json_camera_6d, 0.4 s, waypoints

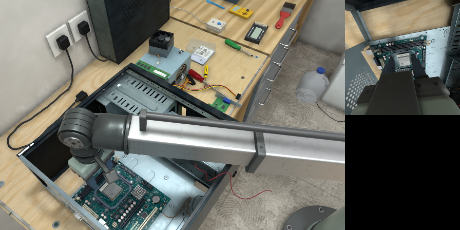R -190 160 733, -1 61 79, 59 -63 49, 46. Camera 759, 1 -61 -79
{"arm": {"position": [-0.190, 0.160, 0.733], "rotation": [-0.805, -0.474, 0.357, 0.594, -0.635, 0.495], "gripper": 0.046}}

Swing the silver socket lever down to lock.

{"arm": {"position": [-0.163, 0.182, 0.730], "rotation": [-0.805, -0.474, 0.358, 0.594, -0.634, 0.495], "gripper": 0.046}}
